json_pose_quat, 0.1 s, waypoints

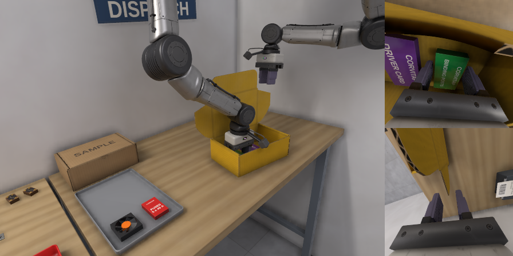R 256 -95 1100, -13 8 -99, 79 61 -6, 30. L 61 26 866, 4 3 -100, -62 79 0, 63. Base. Camera -725 72 1321, 91 14 -39, 12 -99 -6
{"right": {"position": [0.256, -0.095, 1.100], "rotation": [0.076, -0.441, -0.894, -0.007], "gripper": 0.030}, "left": {"position": [0.061, 0.026, 0.866], "rotation": [0.024, -0.326, 0.945, 0.008], "gripper": 0.063}, "base": [0.000, 0.000, 0.000]}

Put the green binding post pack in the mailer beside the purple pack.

{"right": {"position": [0.256, -0.096, 1.100], "rotation": [0.073, -0.447, -0.892, -0.010]}, "left": {"position": [0.057, 0.023, 0.920], "rotation": [0.025, -0.326, 0.945, 0.010]}}
